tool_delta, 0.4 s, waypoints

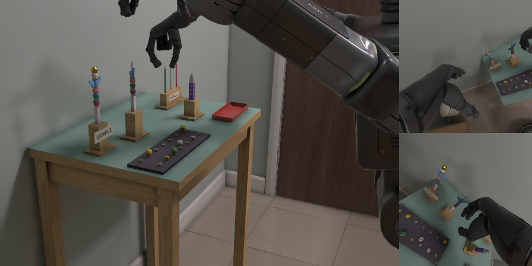R -88 300 1296, 0 100 0, -95 0 30, 26, tips 15 27 125, 24 67 126, 6 68 125, -10 40 66, -21 40 60. L -83 130 1016, 0 100 0, 97 0 -26, 96, tips 15 12 123, 21 -106 124, 4 -106 125, -13 -107 122, -28 -104 102. Camera 507, 0 36 93, 100 -1 0

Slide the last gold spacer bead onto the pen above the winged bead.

R500499499500500500506t500490502i498512502m499490492r500500499l500500500 L500500500500500500500
